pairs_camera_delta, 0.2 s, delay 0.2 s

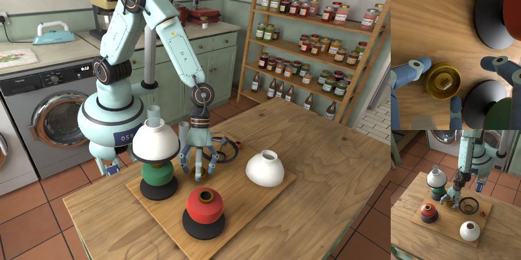R 10 138 803, -3 99 16, -88 4 -47, 76, tips 0 -46 147, 40 23 147, -40 23 147. Base. Camera 633, 4 -82 -58

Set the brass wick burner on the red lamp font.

position x=+0 y=+0 z=+0 grip=-27 thumb thumb_x=+0 thumb_y=+12 thumb_z=+0 index index_x=+0 index_y=+0 index_z=+0 middle middle_x=+11 middle_y=-6 middle_z=+0
